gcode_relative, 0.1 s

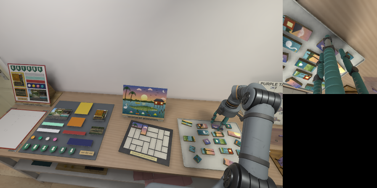R 585 -290 28, -1 0 -100, 99 -11 -1, 58. Base. Camera 23 178 776, 73 8 -67, 11 -99 0

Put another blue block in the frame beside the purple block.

G91 G1 X-0.1 Y0.5 Z-0.2 A0.0 B0.0 C0.0 S46.4
